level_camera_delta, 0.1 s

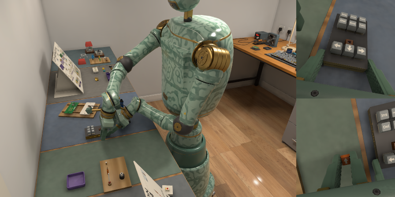R -220 715 861, -25 96 -7, -31 -1 95, 17. L -219 749 963, -78 57 -25, -31 0 95, 72. Base. Camera 1567, 0 50 86, 100 0 0

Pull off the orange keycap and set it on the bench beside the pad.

R500517499499500500483 L500500499500500500490 B500500500
